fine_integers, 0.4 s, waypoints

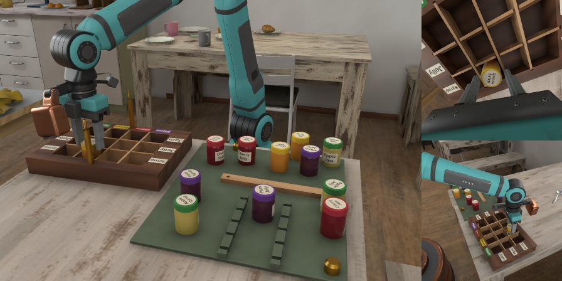R 751 -169 74, 0 0 -100, 2 100 0, 54. Camera 1388 472 467, -82 -40 -42, -44 90 -1
75094,-16938,7351,324,31390,-22,5371

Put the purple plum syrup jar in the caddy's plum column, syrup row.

74607,-13387,12458,113,31388,-10,5971
